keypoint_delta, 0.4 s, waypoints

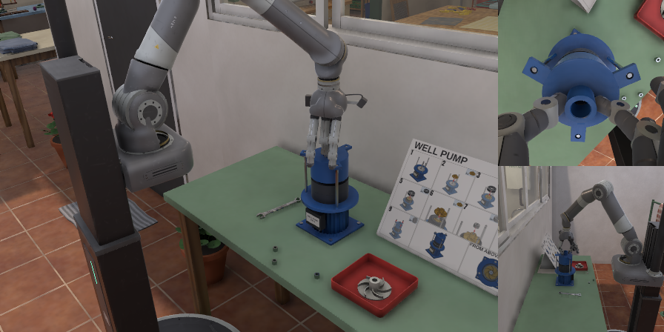R 181 620 1305, 0 100 0, -36 0 -93, 30, tips 0 -28 175, 30 94 176, 0 25 177, -30 94 176. Camera 891, -4 45 89, 100 8 0

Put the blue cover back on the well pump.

R500509500496501486506501513t500519493i500500500m500470487r500501499
